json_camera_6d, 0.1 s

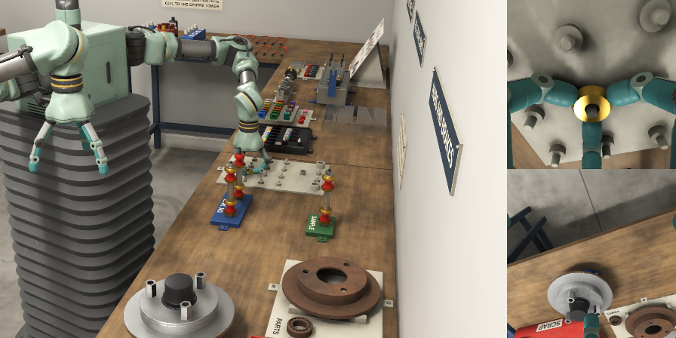R -370 -20 1235, -3 92 40, 88 -17 44, 142, tips 0 -82 147, 71 41 147, -71 41 147. L -19 16 1882, -3 91 40, 100 0 6, 28, tips 0 22 131, 19 -11 130, -19 -11 130. Base. Camera 776, 3 -91 -40
{"right": {"position": [-0.370, -0.020, 1.235], "rotation": [-0.468, -0.367, 0.804, 0.883, -0.167, 0.438], "gripper": 0.142, "thumb": [0.000, -0.082, 0.147], "index": [0.071, 0.041, 0.147], "middle": [-0.071, 0.041, 0.147]}, "left": {"position": [-0.019, 0.016, 1.882], "rotation": [-0.060, -0.406, 0.912, 0.998, -0.001, 0.065], "gripper": 0.028, "thumb": [0.000, 0.022, 0.131], "index": [0.019, -0.011, 0.130], "middle": [-0.019, -0.011, 0.130]}, "base": [0.000, 0.000, 0.000]}

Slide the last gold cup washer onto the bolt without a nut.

{"right": {"position": [-0.370, -0.020, 1.235], "rotation": [-0.468, -0.367, 0.804, 0.883, -0.168, 0.438], "gripper": 0.142, "thumb": [0.000, -0.082, 0.147], "index": [0.071, 0.041, 0.147], "middle": [-0.071, 0.041, 0.147]}, "left": {"position": [-0.018, -0.008, 1.867], "rotation": [-0.021, -0.406, 0.914, 0.999, 0.016, 0.029], "gripper": 0.013, "thumb": [0.000, 0.012, 0.125], "index": [0.005, -0.003, 0.121], "middle": [-0.005, -0.003, 0.121]}, "base": [0.000, 0.000, 0.000]}
